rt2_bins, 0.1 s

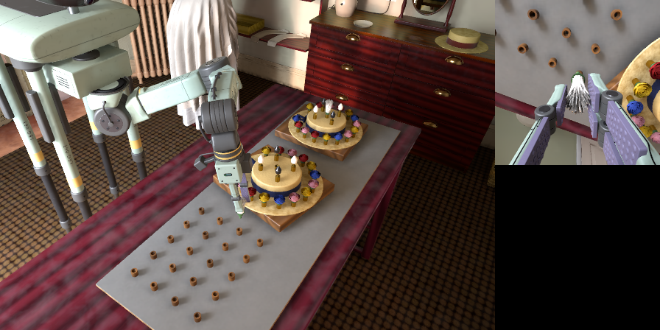R 765 -66 987, 15 7 -99, -47 88 0, 23. Base. Camera 1152 -604 1639, -44 64 -63, 82 57 1

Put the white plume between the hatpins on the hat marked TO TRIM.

0 125 146 132 128 128 128 217 128 128 128
